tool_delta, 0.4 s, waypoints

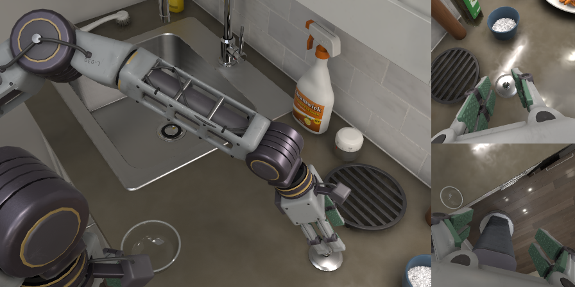R -144 510 197, 0 100 0, -19 0 -98, 112. L 206 742 471, 50 86 -9, -15 -2 -99, 44. Camera 1737, 0 73 69, 100 0 0

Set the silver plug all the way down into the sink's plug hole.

R499500499500500500500 L512508512500504500500
